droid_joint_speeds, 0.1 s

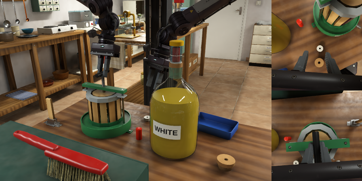R joints 67 14 -100 86 -64 -39 -24, 477 4 238, 34 0 -94, 0 -100 0, 15. L joints 38 59 -90 112 -27 -39 83, 353 169 174, 29 -17 -94, -50 -87 1, 42. Torso joints 946. Base. Camera 1215 558 511, -82 -45 -36, -47 88 -3

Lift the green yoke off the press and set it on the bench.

[0.15, 0.23, 0.17, 0.43, -0.37, 0.03, 0.26, 0.93, 0.20, -0.41, 0.28, -0.23, -0.63, -0.03, 0.40, 0.62, 0.000, 0.000, 0.000, 0.00]
